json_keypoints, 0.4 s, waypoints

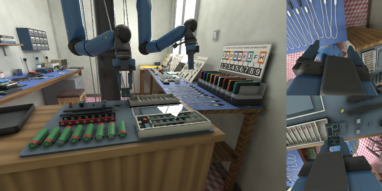R 391 -76 941, 13 -4 -99, -32 -95 -1, 36. L 379 360 1008, 13 6 -99, 65 -76 4, 94. Base. Camera 926 -296 1102, -81 48 -33, 51 86 1
{"right": {"points": [374.6, -70.9, 1059.7, 399.8, -49.0, 941.0, 381.6, -102.2, 940.7]}, "left": {"points": [363.1, 352.7, 1126.3, 416.3, 316.6, 1010.0, 342.2, 403.1, 1005.2]}, "base": [0.0, 0.0, 0.000]}

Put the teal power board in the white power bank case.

{"right": {"points": [400.5, -40.6, 1059.6, 407.6, -20.0, 939.7, 393.7, -60.6, 939.6]}, "left": {"points": [364.0, 352.0, 1126.1, 416.7, 316.1, 1009.5, 342.7, 402.8, 1005.2]}, "base": [0.1, 0.0, 0.000]}
